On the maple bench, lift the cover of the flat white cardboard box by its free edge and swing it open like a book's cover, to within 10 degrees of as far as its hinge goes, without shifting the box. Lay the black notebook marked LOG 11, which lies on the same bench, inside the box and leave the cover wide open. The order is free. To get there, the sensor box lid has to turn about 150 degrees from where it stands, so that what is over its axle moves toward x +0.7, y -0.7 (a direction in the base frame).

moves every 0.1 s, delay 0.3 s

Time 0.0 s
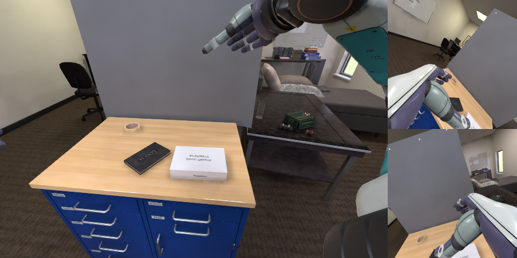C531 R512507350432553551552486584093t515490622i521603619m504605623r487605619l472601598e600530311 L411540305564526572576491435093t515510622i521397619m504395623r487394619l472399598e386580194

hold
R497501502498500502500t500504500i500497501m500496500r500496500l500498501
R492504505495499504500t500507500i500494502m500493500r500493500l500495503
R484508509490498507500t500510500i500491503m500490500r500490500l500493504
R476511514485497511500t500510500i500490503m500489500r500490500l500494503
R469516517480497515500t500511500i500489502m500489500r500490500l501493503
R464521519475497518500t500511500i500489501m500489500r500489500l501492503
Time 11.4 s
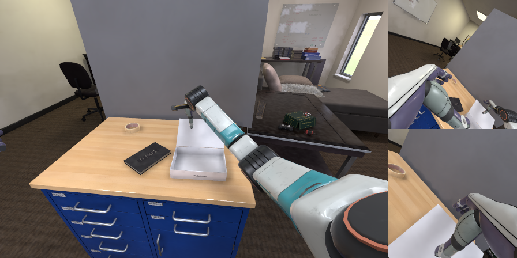C531 R490594425498596528481473594093t515491622i521603619m504604623r487604620l472600599e543581327 L411540305564526572576491435093t515510622i521397619m504395623r487394619l472399598e386580193

R462518473503483498500
R462518473503483499500
R463519472503483499500
R464518474503483499500
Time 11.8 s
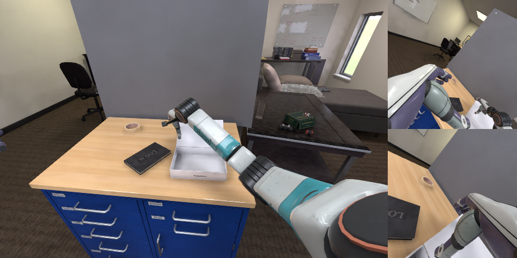C531 R472601412494595531456470585093t515490622i521603619m504605623r487606619l472602598e543587322 L411540305564526572576491435093t515510622i521397619m504395623r487394619l472399598e386580193

R466518476502484499500
R472514480502487499500
R478511483502490499500
R484508488501493499500 L501499500
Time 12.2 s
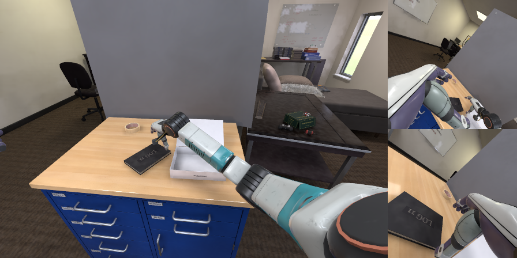C531 R455610401487594533435467569093t515490622i521603619m504605623r487606619l472602598e541591319 L411540305564526572576491435093t515510622i521397619m504395623r487394619l472399598e386580193

R490505492500495500500
R495502496
hold
hold
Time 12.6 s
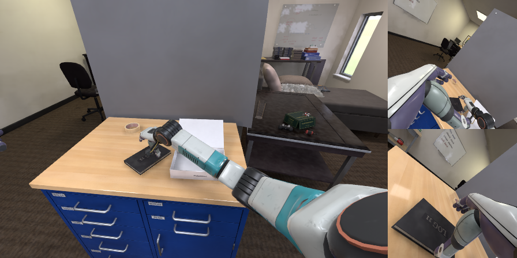C531 R446614394484593533426467558093t515490622i521603619m504605623r487606619l472602598e538593318 L411540305564526572576491435093t515510622i521397619m504395623r487394619l472399598e386580194

hold
hold
hold
R501499501
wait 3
Rt500499500i500502500
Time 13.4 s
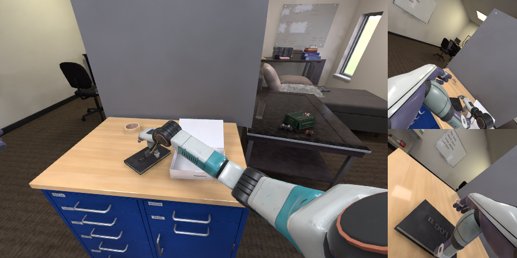C531 R446615394484593532425467558093t515490622i521603619m504605623r487606619l472602598e537592318 L411540305564526572576491435093t515510622i521397619m504395623r487394619l472399598e386580194

Rt500492498i500510495m500505497r500502499
Rt499483493i500518489m500511493r500506497l499505497
Rt500478487i500521484m500518487r500518488l499511492
Rt500481485i500516486m500518487r500525482l498517485
Rt500489489i500510490m500516487r500518485l498516483
Ri500505494
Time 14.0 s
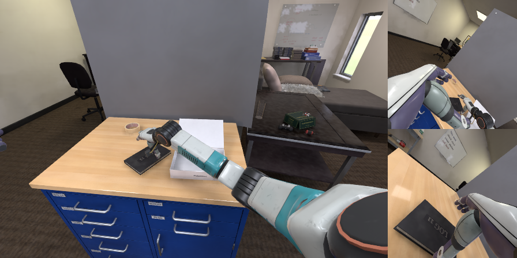C531 R446615394484593532425467558093t515474616i521621610m504616616r487613616l471607595e537592318 L411540305564526572576491435093t515510622i521397619m504395623r487394619l472399598e386580194

Ri500502497r500503496
Rt500499499l499503496
R499502501499500499500t500502501i500494505m500495504r500495505l501497504
R497506503495500496500t500504503i500495505m500495505r500495505
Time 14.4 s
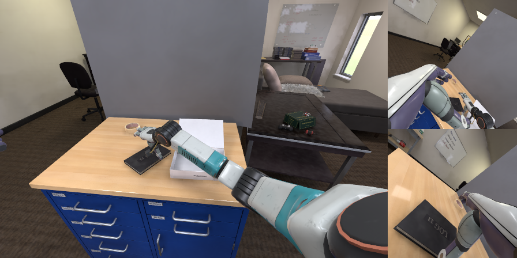C531 R446615394484593532425467558093t515463606i521630600m504631604r487631601l469622579e537592318 L411540305564526572576491435093t515510622i521397619m504395623r487394619l472399598e386580194

R495512506491500494500t500505503i500495505m500495505r500495504
R492516510488500492500t500503502i500499501m500499500
R492519510486500491500t500510506i500495503m500497501
R492518510486500491500t500501501i500499501m500499501
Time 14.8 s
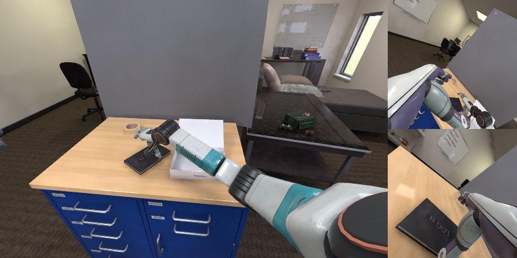C531 R445617395487595527424473559093t515466607i521626603m504627607r487628604l470620582e535591319 L411540305564526572576491435093t515510622i521397619m504395623r487394619l472399598e386580194

R493519508489500492500i499500500m500500501
R496520505493500495500i500502499
R498520502496500497500
R499517501
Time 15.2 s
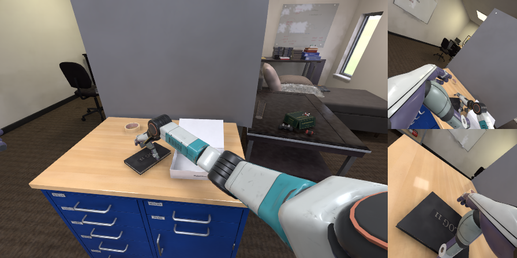C531 R442626399501600507422496562093t515471611i521623606m504625609r487626605l470620583e521583324 L411540305564526572576491435093t515510622i521397619m504395623r487394619l472399598e386580193

R499510500500500500500
R500504499
R500500500
hold
